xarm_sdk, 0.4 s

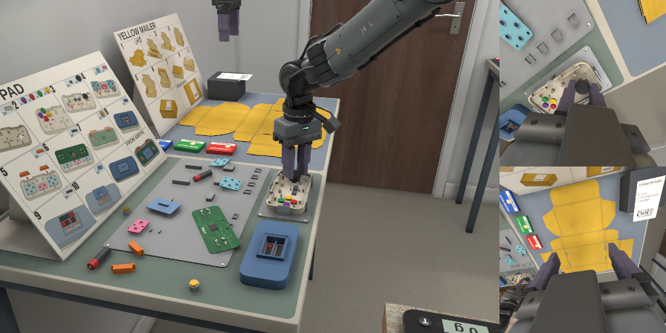R 370 -268 257, 0 0 -100, 0 -100 0, 94. L 108 125 39, 0 0 -100, -71 -70 -1, 29. Base. Camera 9 964 470, 21 -87 -45, -97 -24 0
right.set_servo_cartesian([369.6, -268.2, 256.8, -180.0, 0.0, 0.0])
right.set_gripper_position(850)
left.set_servo_cartesian([108.4, 124.6, 39.0, -179.7, 0.0, -45.4])
left.set_gripper_position(261)
base.move(0.0, 0.0, 0.0)

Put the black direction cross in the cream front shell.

right.set_servo_cartesian([369.9, -268.2, 256.7, -180.0, 0.0, 0.0])
left.set_servo_cartesian([108.2, 124.7, 30.6, -179.6, 0.0, -46.2])
left.set_gripper_position(234)
